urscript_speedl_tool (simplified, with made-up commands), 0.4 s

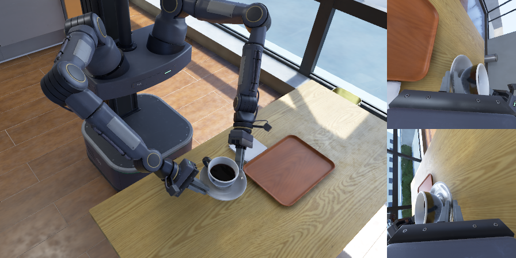R 76 884 637, 79 61 2, -57 74 -36, 7. L 199 880 733, -9 61 -79, -51 -71 -49, 6. Camera 945, 3 69 72, 100 -5 0

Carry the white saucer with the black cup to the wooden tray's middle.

right: speedl(in_tool([-0.034, -0.156, 0.166, 0.00, 0.00, 0.00]), a=5)
right: rq_move(255)
left: speedl(in_tool([0.147, -0.158, -0.090, 0.00, 0.00, 0.00]), a=5)
left: rq_move(255)
